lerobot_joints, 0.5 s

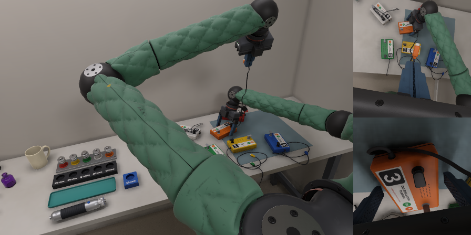R joints 61 20 -61 59 76 -84 -74, 966 -88 25, -9 33 -94, -97 -25 0, 102. L joints 101 28 -77 115 79 -94 -99, 704 -49 508, 45 -11 -88, -11 -99 7, 1. Torso joints 738. Camera -66 406 845, 82 -18 -54, -26 -96 -8
{"right_j1.pos": 60.8, "right_j2.pos": 19.9, "right_j3.pos": -60.7, "right_j4.pos": 59.2, "right_j5.pos": 76.4, "right_j6.pos": -84.1, "right_j7.pos": -73.7, "right_grip.pos": 93, "left_j1.pos": 100.6, "left_j2.pos": 27.5, "left_j3.pos": -77.1, "left_j4.pos": 114.7, "left_j5.pos": 78.7, "left_j6.pos": -94.2, "left_j7.pos": -99.4, "left_grip.pos": 1, "t1.pos": 738.3}

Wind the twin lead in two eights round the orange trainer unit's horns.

{"right_j1.pos": 60.8, "right_j2.pos": 19.8, "right_j3.pos": -60.7, "right_j4.pos": 59.0, "right_j5.pos": 76.4, "right_j6.pos": -84.1, "right_j7.pos": -73.8, "right_grip.pos": 64, "left_j1.pos": 100.6, "left_j2.pos": 27.5, "left_j3.pos": -77.1, "left_j4.pos": 114.6, "left_j5.pos": 78.7, "left_j6.pos": -94.2, "left_j7.pos": -99.4, "left_grip.pos": 0, "t1.pos": 738.3}
